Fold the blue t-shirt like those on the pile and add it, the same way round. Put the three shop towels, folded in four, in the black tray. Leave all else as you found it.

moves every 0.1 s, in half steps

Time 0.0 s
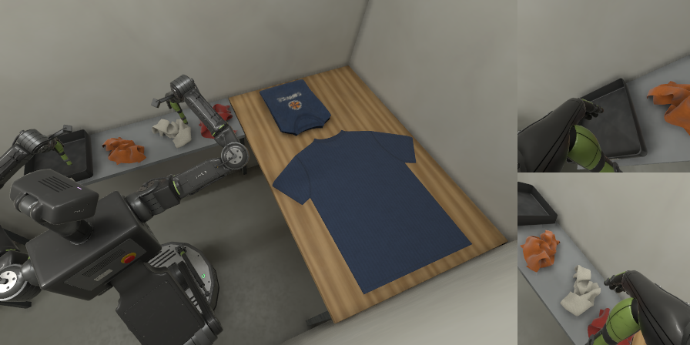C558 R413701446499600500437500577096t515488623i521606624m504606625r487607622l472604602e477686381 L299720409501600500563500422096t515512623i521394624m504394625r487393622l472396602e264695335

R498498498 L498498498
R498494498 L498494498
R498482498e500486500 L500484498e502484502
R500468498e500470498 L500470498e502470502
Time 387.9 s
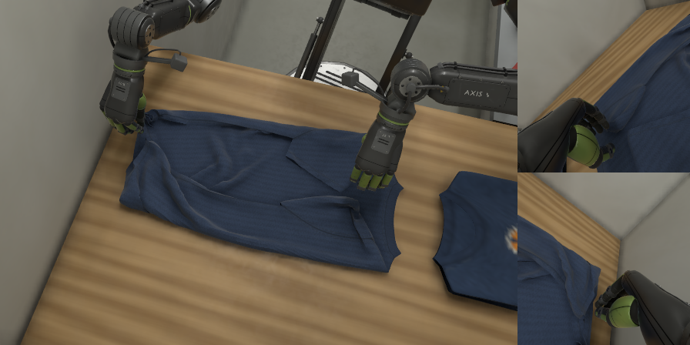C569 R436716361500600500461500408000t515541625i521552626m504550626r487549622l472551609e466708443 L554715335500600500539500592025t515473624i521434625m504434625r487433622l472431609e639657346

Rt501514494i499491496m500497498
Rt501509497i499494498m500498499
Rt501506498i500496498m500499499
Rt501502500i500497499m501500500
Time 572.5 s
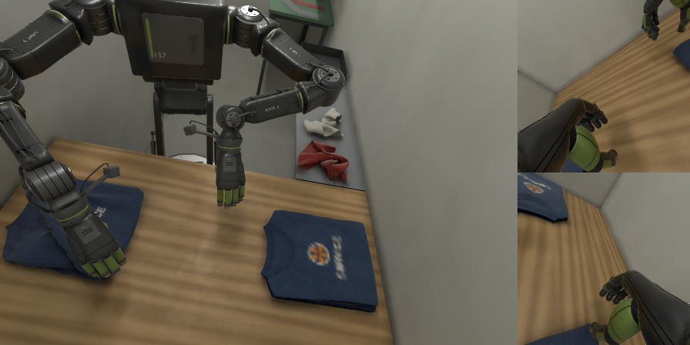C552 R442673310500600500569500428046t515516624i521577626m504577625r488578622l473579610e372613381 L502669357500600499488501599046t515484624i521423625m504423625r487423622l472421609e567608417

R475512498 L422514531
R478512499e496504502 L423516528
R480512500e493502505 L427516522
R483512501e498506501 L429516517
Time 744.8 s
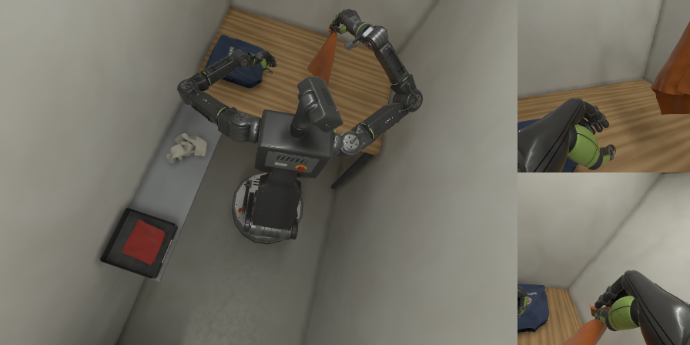C568 R589714499471582549456443570000t515539625i522551626m503546625r487547622l472549610e667731423 L535792510564576486463514408030t515476624i521431625m504431625r487430621l472428609e438763444

hold
hold
hold
hold
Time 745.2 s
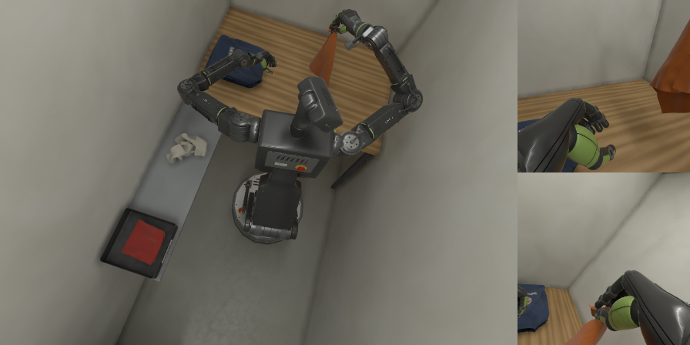C568 R589714499471582549456443570000t515539625i522551626m503546625r487547622l472549610e667731423 L535792510564576486463514408030t515476624i521431625m504431625r487430621l472428609e438763444

hold
hold
hold
hold
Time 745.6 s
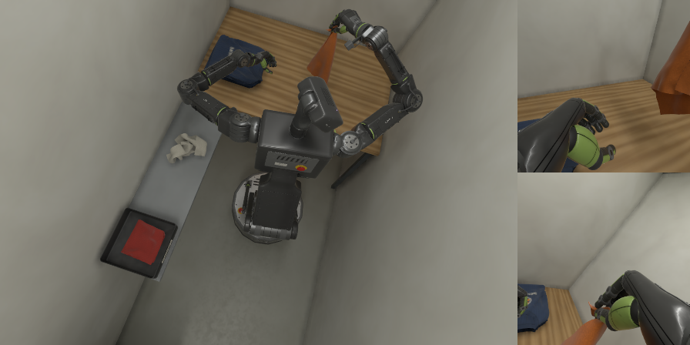C568 R589714499471582549456443570000t515539625i522551626m503546625r487547622l472549610e667731423 L535792510564576486463514408030t515476624i521431625m504431625r487430621l472428609e438763444

hold
hold
hold
hold
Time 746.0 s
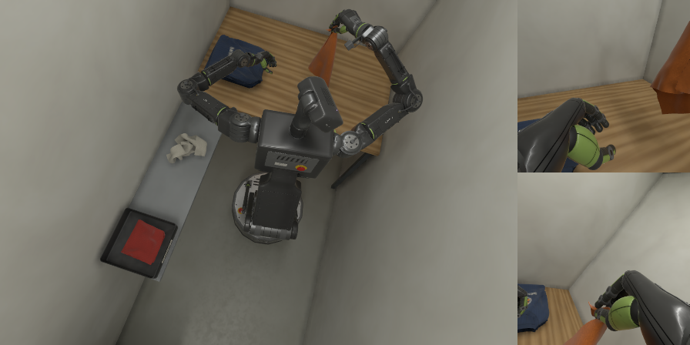C568 R589714499471582549456443570000t515539625i522551626m503546625r487547622l472549610e667731423 L535792510564576486463514408030t515476624i521431625m504431625r487430621l472428609e438763444

hold
hold
hold
hold
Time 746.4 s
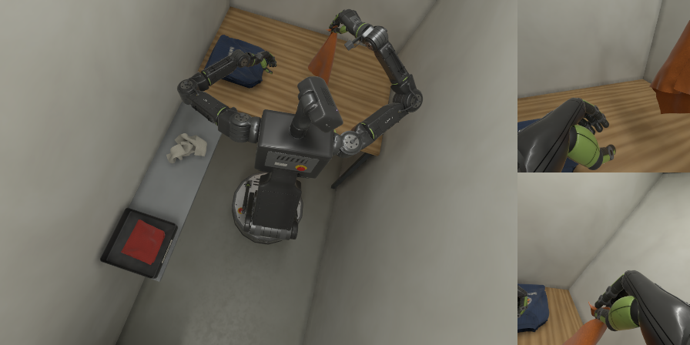C568 R589714499471582549456443570000t515539625i522551626m503546625r487547622l472549610e667731423 L535792510564576486463514408030t515476624i521431625m504431625r487430621l472428609e438763444

hold
hold
hold
hold
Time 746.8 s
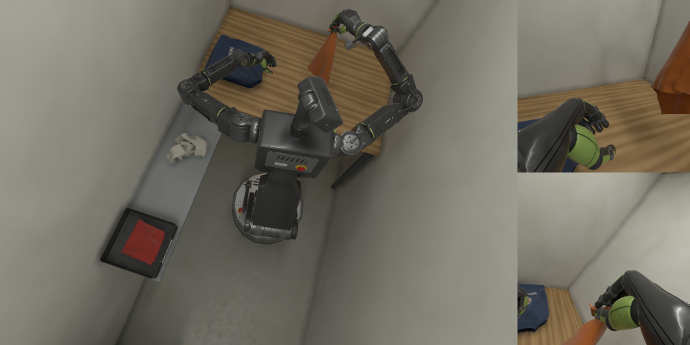C568 R589714499471582549456443570000t515539625i522551626m503546625r487547622l472549610e667731423 L535792510564576486463514408030t515476624i521431625m504431625r487430621l472428609e438763444

hold
hold
hold
R495500496500498500500 L497498502499502498500t500498500r500502500l500502500
R491502494500496500500 L493498505496506498500t501493499i500502500m500501500
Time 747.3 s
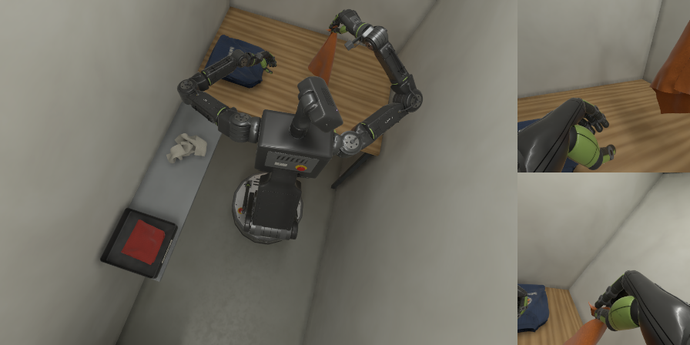C568 R589714498470582549456443569000t515539625i522551626m503546625r487547622l472549610e667731423 L535792510564575485463513408030t515475624i521431625m504431625r487431621l472429609e438763444

R485504493500494500500 L491498509496508498500t500499500i500499500m500501500
R484504492500492500500 L490498510495510496500t500496499i500502500m500502500
R481506491500492500500 L488496511494512495500t500502500i500501500m500501500
R480508489500490500500 L488494511494514495500
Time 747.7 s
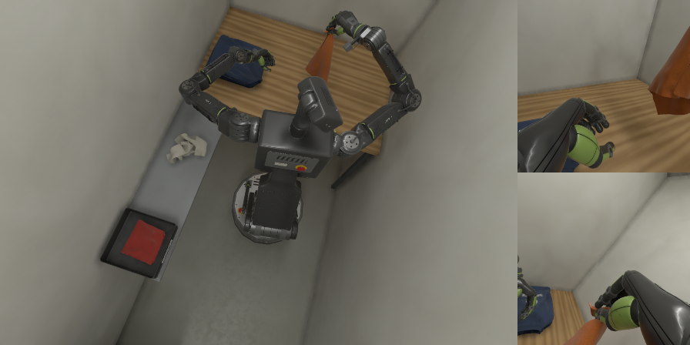C568 R585716497468582547452443567000t515539625i522551626m503546625r487547622l472549610e667732424 L533792512565573477457511411024t515471624i521433625m504433625r487432621l472430609e439765445

R478508489500490500500 L491492511494514495500
R479506491501490502500 L491494509492512496500
R479506491501490502500 L492494506492512496500
R479508488500490500500 L493492505493514493500
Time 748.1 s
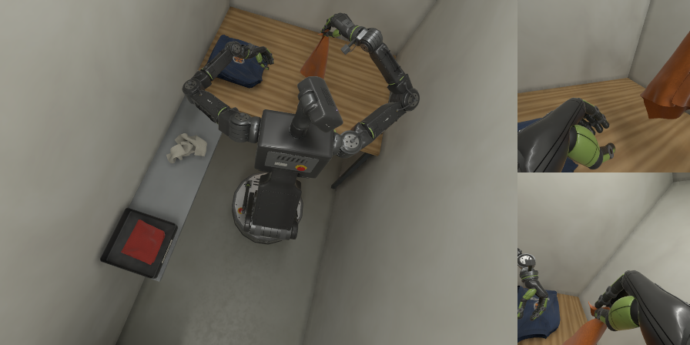C568 R581718496464582545448443563000t515539625i522551626m503546625r487547622l472549610e666733425 L531791514565569467448508415026t515473624i521433625m504433625r487432621l472430609e443767448

R479508488500490500500 L495492503493514493500
R479506491500490500500 L495490503494514495500
R480506492498490501500 L498490504494514495500
R481506491498490501500 L501490502494514495500
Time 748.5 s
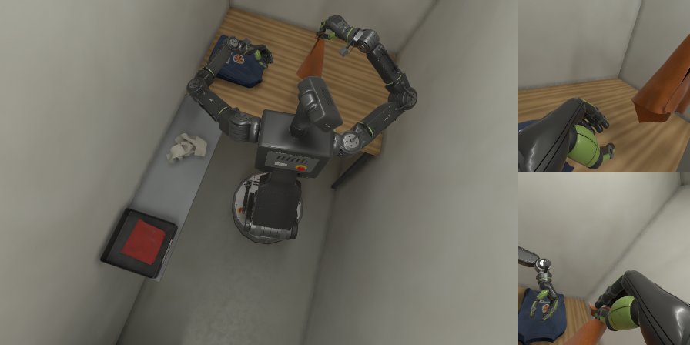C568 R576720494461582541443443559000t515539625i522551626m503546625r487547622l472549610e665734427 L530789515564564457440506420026t515473624i521433625m504433625r487432621l472430609e447768451

R481508491500490500500 L502490499492514496500
R480508489500490500500 L500490497492512496500
R480506489500490500500 L504490495492512496500
R480506489501490502500 L505488494492514496500
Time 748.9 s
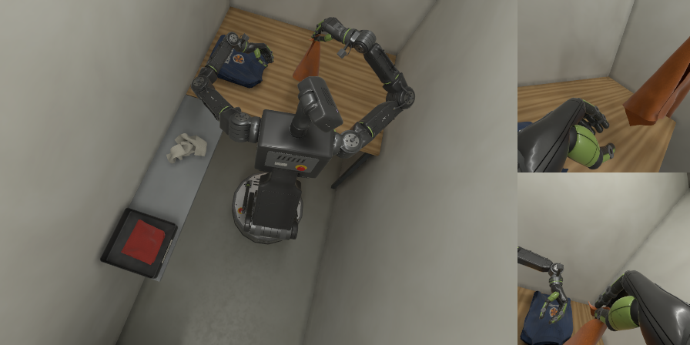C568 R571722492458582538439443555000t515539625i522551626m503546625r487547622l472549610e663736429 L530787515561558447432504426026t515473624i521433625m504433625r487432621l472430609e452769455

R481506491501490502500 L506486491493514497500
R481506491500492500500 L509484489493514497500
R481506491500492500500 L510482486492514496500
R480508489500490500500 L511482485492514496500
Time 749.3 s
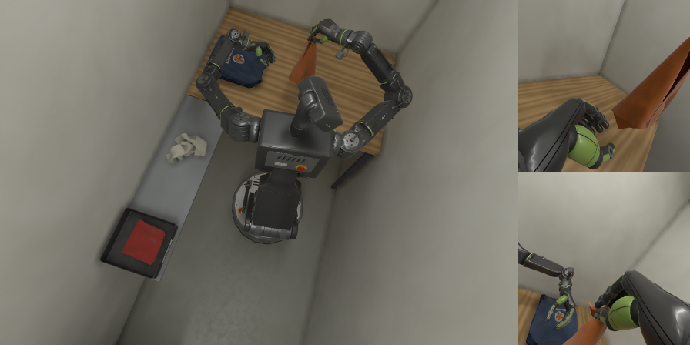C568 R567724491455582535436443551000t515539625i522551626m503546625r487547622l472549610e662737431 L531784512557553437425502434026t515473624i521433625m504433625r487432621l472430609e457768458

R480506489500490500500 L512482482492514496500
R481506491500492500500 L515482480492514496500e520490515
R481506491500492500500 L515482480492514496500
R481506491500490500500e493502507 L515480477493514497500
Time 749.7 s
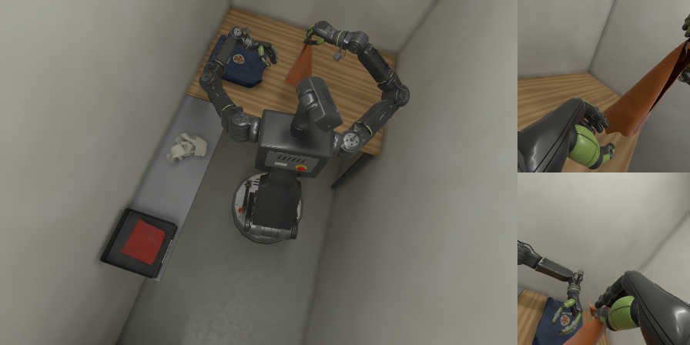C568 R563725489453582532432443547000t515539625i522551626m503546625r487547622l472549610e660739433 L534781509551548429419501442026t515473624i521433625m504433625r487432621l472430609e460767461

R483504493500490500500 L517482476493514497500
R484504492500492500500 L515484477493512497500
R487504492500494500500 L513486481493508497500
R491502494 L510488486496506498500
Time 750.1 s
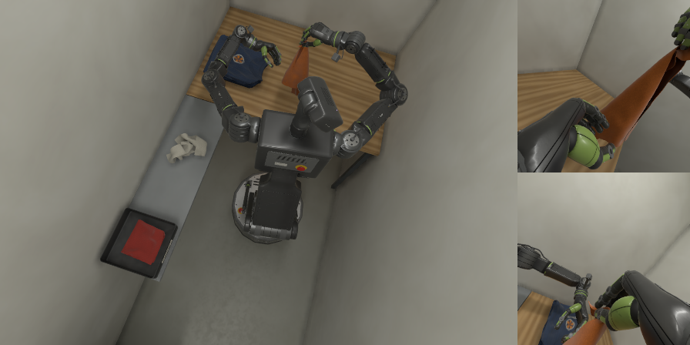C568 R559727488451582529430443542000t515539625i522551626m503546625r487547622l472549610e659739434 L537777504546543422414500449026t515473624i521433625m504433625r487432621l472430609e463766462

L506492491
hold
R500498497
hold
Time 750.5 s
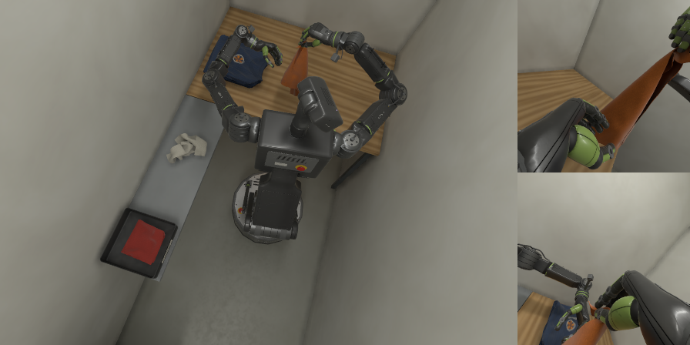C568 R559727488451582529429443542000t515539625i522551626m503546625r487547622l472549610e658739435 L538777503545542421413500451026t515473624i521433625m504433625r487432621l472430609e463766462

hold
hold
hold
hold
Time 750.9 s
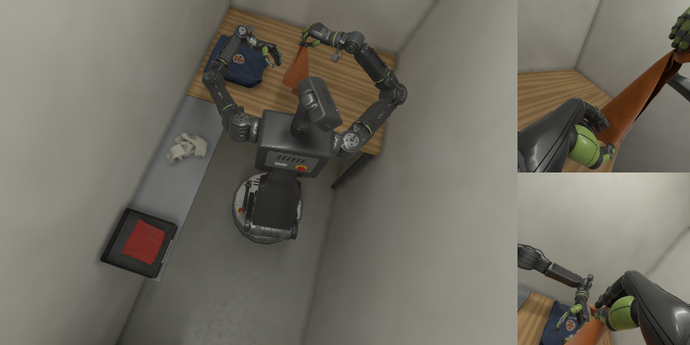C568 R559727488451582529430443542000t515539625i522551626m503546625r487547622l472549610e658739435 L538777503545542421413500450026t515473624i521433625m504433625r487432621l472430609e463766462

hold
hold
hold
hold
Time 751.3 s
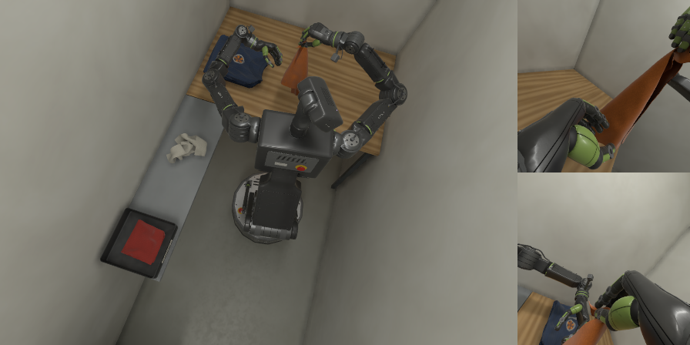C568 R559727488451582529430443542000t515539625i522551626m503546625r487547622l472549610e658739435 L538777503545542421413500450026t515473624i521433625m504433625r487432621l472430609e463766462

hold
hold
hold
hold
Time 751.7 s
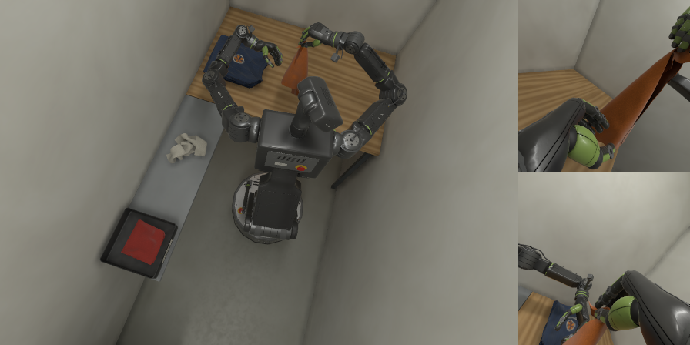C568 R559727488451582529430443542000t515539625i522551626m503546625r487547622l472549610e658739435 L538777503545542421413500450026t515473624i521433625m504433625r487432621l472430609e463766462

hold
hold
hold
hold
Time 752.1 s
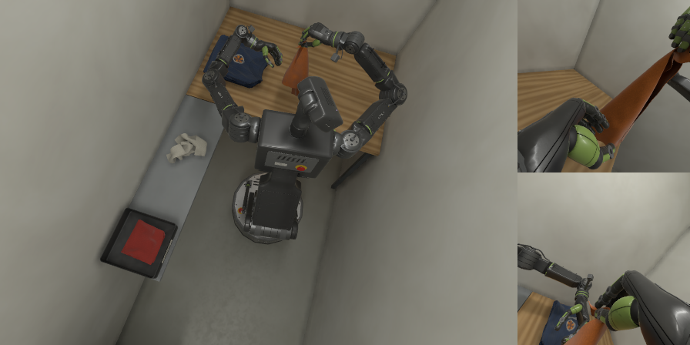C568 R559727488451582529430443542000t515539625i522551626m503546625r487547622l472549610e658739435 L538777503545542421413500450026t515473624i521433625m504433625r487432621l472430609e463766462

hold
hold
hold
hold
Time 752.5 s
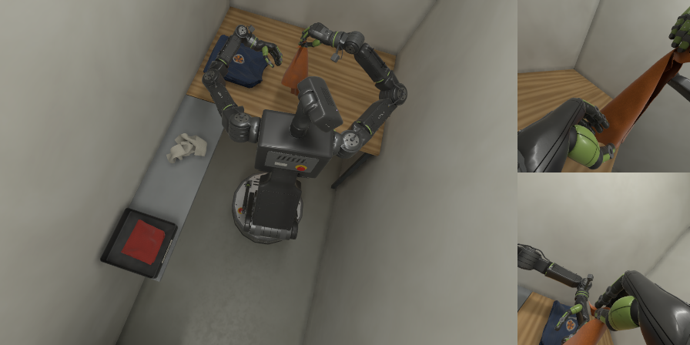C568 R559727488451582529430443542000t515539625i522551626m503546625r487547622l472549610e658739435 L538777503545542421413500450026t515473624i521433625m504433625r487432621l472430609e463766462

hold
hold
hold
hold
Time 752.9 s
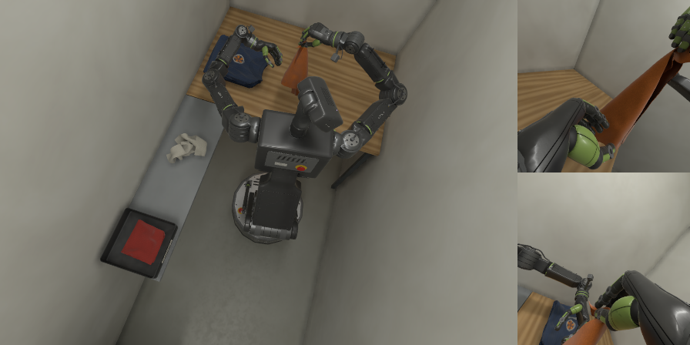C568 R559727488451582529430443542000t515539625i522551626m503546625r487547622l472549610e658739435 L538777503545542421413500450026t515473624i521433625m504433625r487432621l472430609e463766462

hold
hold
hold
hold
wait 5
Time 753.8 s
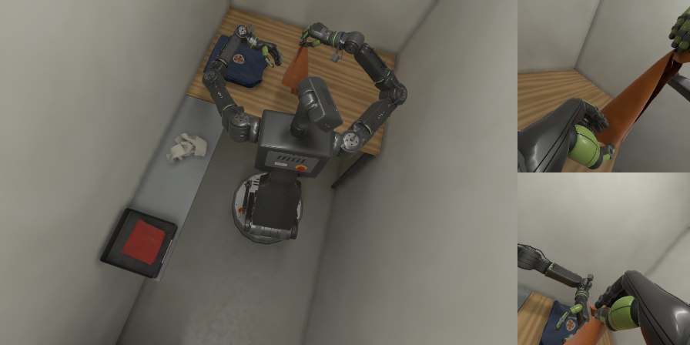C568 R559727488451582529430443542000t515539625i522551626m503546625r487547622l472549610e658739435 L538777503545542421413500450026t515473624i521433625m504433625r487432621l472430609e463766462

L500488497r500504500l500504500
L502478496501496502500t501492498i500504499m500502499
L503466493501494502500t500497500i500504500m500504500
L504460492503492500500t500493498i500504499m500502499
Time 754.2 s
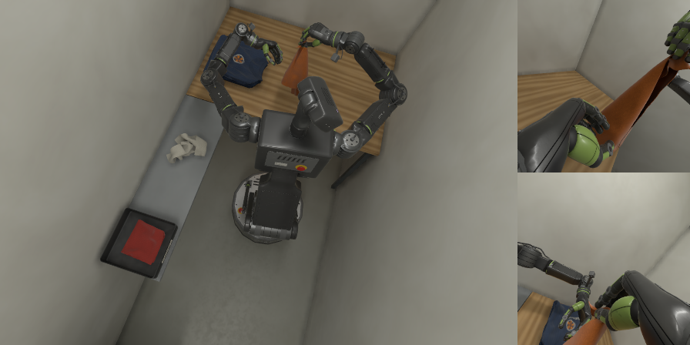C568 R559727488451582529430443542000t515539625i522551626m503546625r487547622l472549610e658739435 L538772503547543423415500448019t516469623i521436625m504435625r487436621l472434609e462765462

L506456491504492502500t501482494i500509497m500505498
L507456490502492503500t500500501i500501500m500501500
L509456489504490502500t501495499i500503500m500502500
L511458487504490502500t499507503i500496502m500498501e484482494
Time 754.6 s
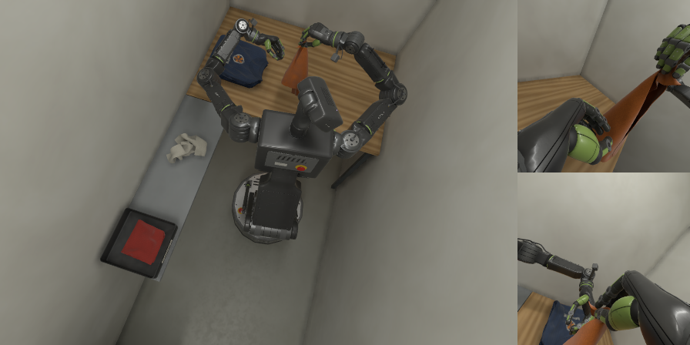C568 R559727488451582529430443542000t515539625i522551626m503546625r487547622l472549610e658739435 L540763501551546428418500442007t516461622i521441624m504438624r487436621l472434609e458762461

L510460486503490500500t499508502m500499501e482476495
L510464486501490502500e487484495
L510468486502490503500e490488497
L513470484504490502500e490488497
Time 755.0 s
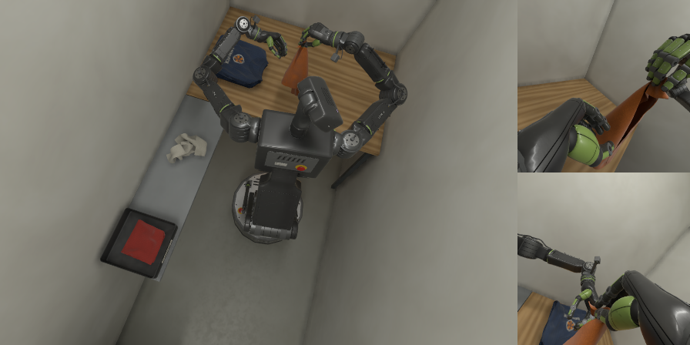C568 R559727488451582529430443542000t515539625i522551626m503546625r487547622l472549610e659739435 L542756499555548432422499437018t515469624i521437625m504436625r487436621l472434609e454758459

L515472482504490502500e489488495
L513474484504490502500e489488495
L515480482504492502500e489486495
L515484482502492503500
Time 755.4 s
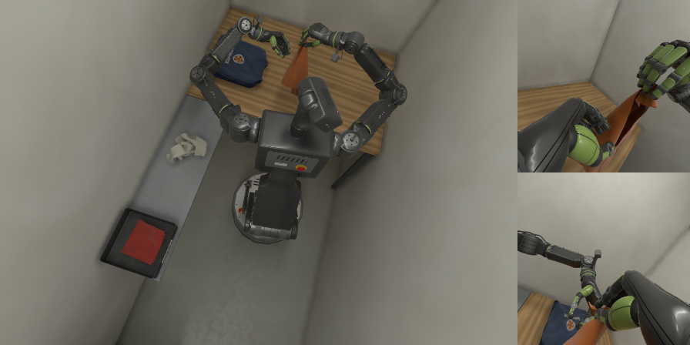C568 R559727488451582529430443542000t515539625i522551626m503546625r487547622l472549610e658739435 L545752496559551437427500432018t515470624i521437625m504436625r487436621l472434609e451755458

L515486482502490503500
L515490480503490500500
L515494480503492500500
L518496480
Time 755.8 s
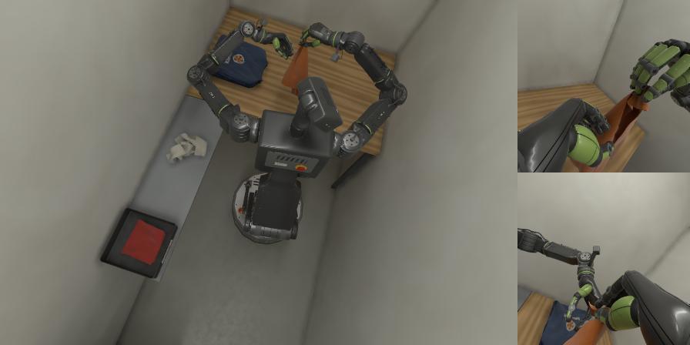C568 R559727488451582529430443542000t515539625i522551626m503546625r487547622l472549610e658739435 L549750493562553442432500427018t515470624i521437625m504436625r487436621l472434609e449753456

L519498479
L521500478
L522500475500498500500
L525502473
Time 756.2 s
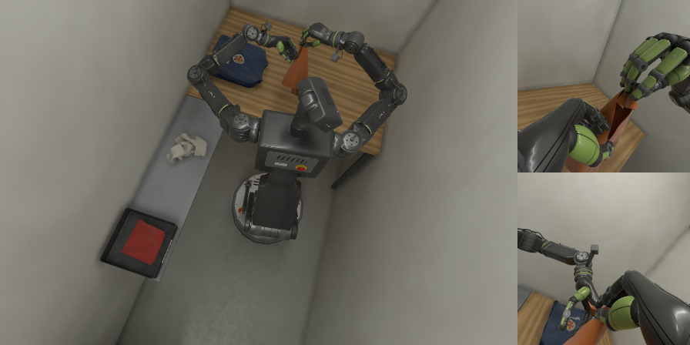C568 R559727488451582529430443542000t515539625i522551626m503546625r487547622l472549610e658739435 L554750488563553443433500426018t515470624i521437625m504436625r487436621l472434609e449753456

L523504474
L520504476
L515504480
L513504484
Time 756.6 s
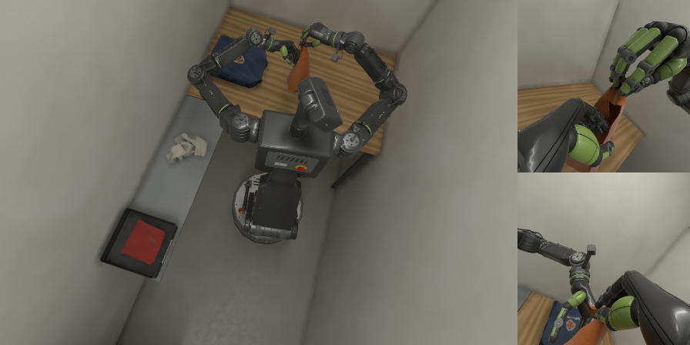C568 R559727488451582529430443542000t515539625i522551626m503546625r487547622l472549610e658739435 L558751484563553443433500426018t515470624i521437625m504436625r487436621l472434609e449753457

hold
hold
L500498497
hold
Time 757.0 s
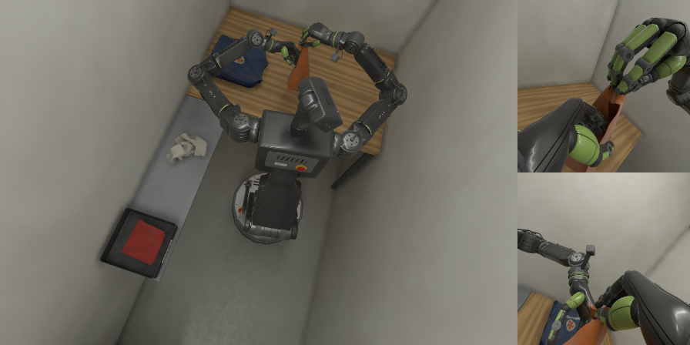C568 R559727488451582529430443542000t515539625i522551626m503546625r487547622l472549610e658739435 L558752483563553443433500426018t515470624i521437625m504436625r487436621l472434609e449754457

hold
hold
hold
hold
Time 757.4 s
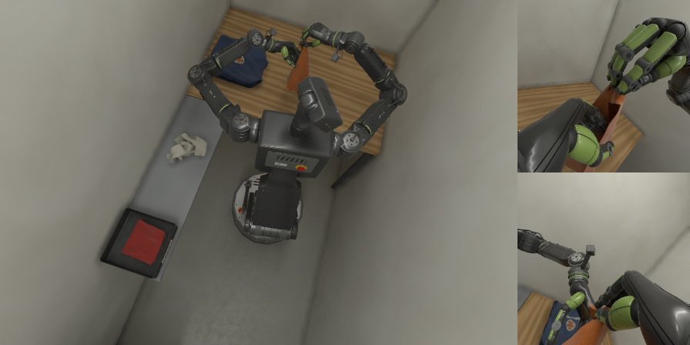C568 R559727488451582529430443542000t515539625i522551626m503546625r487547622l472549610e658739435 L558752483563553443433500426018t515470624i521437625m504436625r487436621l472434609e449754457

hold
hold
hold
hold
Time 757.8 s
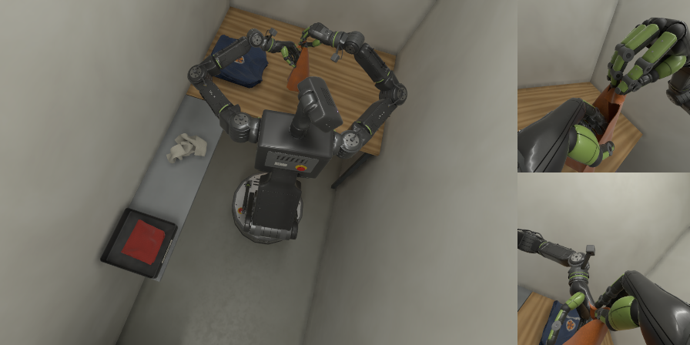C568 R559727488451582529430443542000t515539625i522551626m503546625r487547622l472549610e658739435 L558752483563553443433500426018t515470624i521437625m504436625r487436621l472434609e449754457

hold
hold
hold
hold
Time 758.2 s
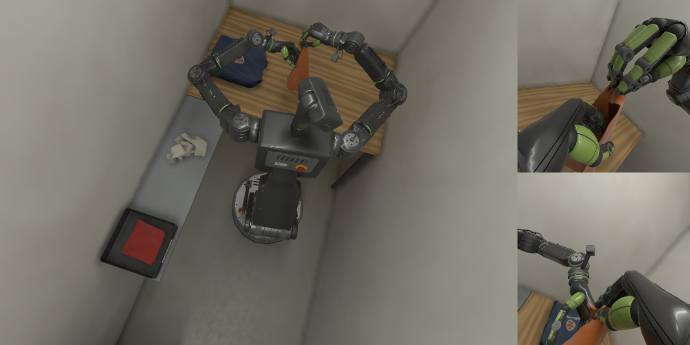C568 R559727488451582529430443542000t515539625i522551626m503546625r487547622l472549610e658739435 L558752483563553443433500426018t515470624i521437625m504436625r487436621l472434609e449754457

hold
hold
hold
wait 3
L499504496
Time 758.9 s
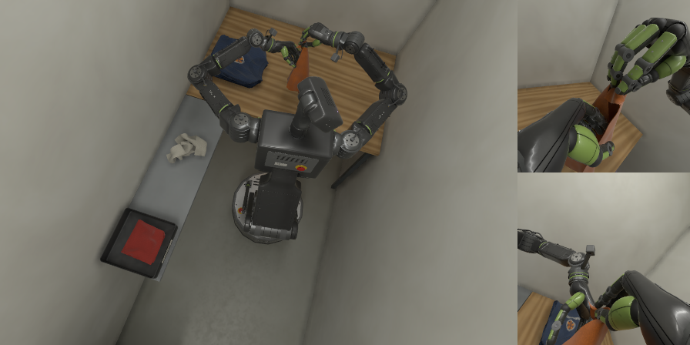C568 R559727488451582529430443542000t515539625i522551626m503546625r487547622l472549610e658739435 L558752483563553443433500426018t515470624i521437625m504436625r487436621l472434609e449754457

L499510496
L498514494
L499518491
L499522491
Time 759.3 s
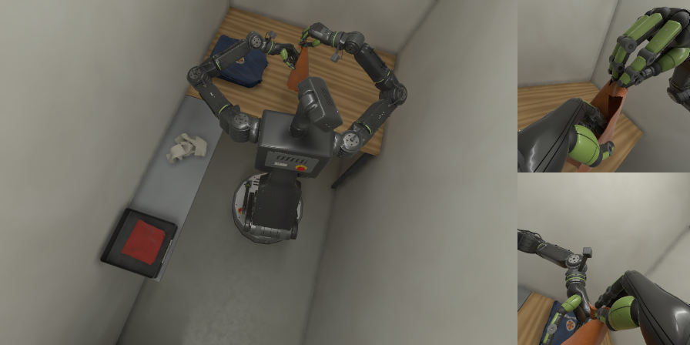C568 R559727488451582529430443542000t515539625i522551626m503546625r487547622l472549610e658739435 L558755482563553443433500426018t515470624i521437625m504436625r487436621l472434609e449755456

L497526492
L497526492
L497526492
L499526491
